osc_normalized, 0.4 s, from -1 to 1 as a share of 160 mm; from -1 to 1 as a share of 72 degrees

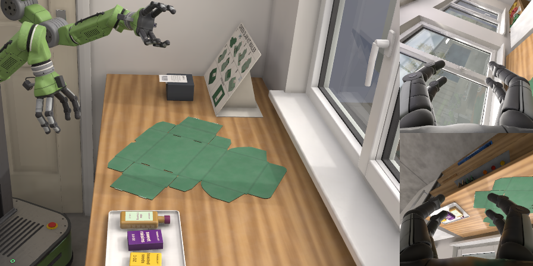R 505 -250 213, 34 0 -94, 0 100 0, 80, tips 18 -48 147, 18 48 147, -18 48 147, -18 -48 147. L 670 65 449, 89 -43 17, 1 -35 -94, 80, tips 18 48 147, 18 -48 147, -18 -48 147, -18 48 147. Base. Camera 1379 -1428 954, -31 83 -47, 92 39 7

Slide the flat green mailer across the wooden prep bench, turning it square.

[0.000, 0.000, 0.000, 0.000, 0.000, 0.000, -0.26, 0.000, 0.000, 0.000, 0.000, 0.000, 0.000, 0.000, 0.000, 0.000, 0.000, 0.000, 0.000, -0.012, -0.043, -0.382, 0.130, 0.257, -0.075, -0.27, 0.000, 0.000, 0.000, 0.000, 0.000, 0.000, 0.000, 0.000, 0.000, 0.000, 0.000, 0.000, 0.000, 0.000, 0.000]
